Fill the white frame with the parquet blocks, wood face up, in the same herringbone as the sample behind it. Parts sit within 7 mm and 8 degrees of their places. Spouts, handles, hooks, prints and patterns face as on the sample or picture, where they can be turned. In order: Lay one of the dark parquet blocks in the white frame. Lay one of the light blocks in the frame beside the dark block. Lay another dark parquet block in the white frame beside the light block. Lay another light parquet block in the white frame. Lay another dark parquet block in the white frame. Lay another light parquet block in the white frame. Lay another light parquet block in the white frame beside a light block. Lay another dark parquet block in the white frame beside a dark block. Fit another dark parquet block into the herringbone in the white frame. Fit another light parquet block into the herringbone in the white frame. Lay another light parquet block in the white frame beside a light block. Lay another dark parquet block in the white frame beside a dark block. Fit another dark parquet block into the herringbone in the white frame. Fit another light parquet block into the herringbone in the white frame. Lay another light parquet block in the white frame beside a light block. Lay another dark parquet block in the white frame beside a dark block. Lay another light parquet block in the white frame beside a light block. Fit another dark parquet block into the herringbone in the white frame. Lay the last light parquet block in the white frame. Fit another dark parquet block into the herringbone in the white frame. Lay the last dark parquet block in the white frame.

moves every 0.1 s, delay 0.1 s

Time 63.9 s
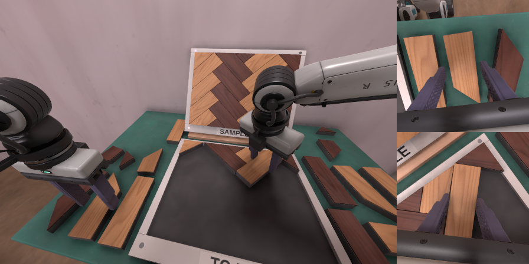C537 R556585317528594519556500417053e598498268 L442589288500600500401500511069e373535261

R499501502 L500503500
R500501501500500500510 L500502500500500500460
R500501501500500500508 L500501500500500500460
L500500500500500500460
hold
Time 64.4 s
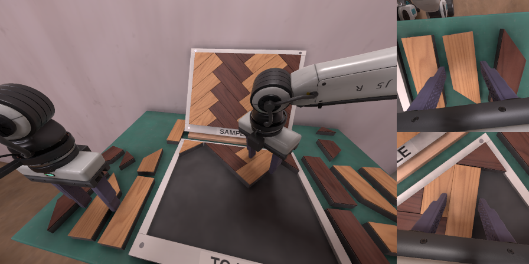C537 R555586318529594519556500417063e597499269 L442590288500600500401500511066e373535261

L500500500500500500460
L500500500500500500490
R500500500 L500499500500500500490
R500495500 L500495500500500500490
R501491500 L500490500
R508488500500498501500 L500484500
